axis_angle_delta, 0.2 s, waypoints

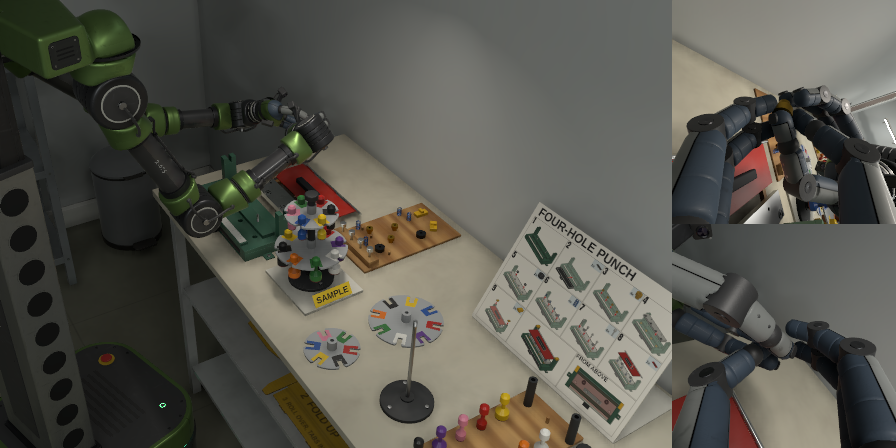R 710 -200 980, 87 44 -23, 49 -71 50, 8, tips 0 -14 145, 12 10 146, -12 14 147. L 708 -193 972, 40 -91 -11, -44 -30 84, 8, tips 0 13 145, 12 -15 147, -12 -8 145. Base. Camera -719 -1515 2038, 62 53 -58, 66 -75 2

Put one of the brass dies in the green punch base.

right position: 0.0 0.0 0.0; gripper: 1.2; thumb: 0.0 -0.2 0.0; index: 0.0 0.3 0.0; middle: 0.0 0.2 0.0
left position: 0.0 0.0 0.0; gripper: 0.0; thumb: 0.0 -0.4 -0.1; index: 0.0 0.8 -0.3; middle: 0.0 0.1 0.0
base: 0.0 0.0 0.0
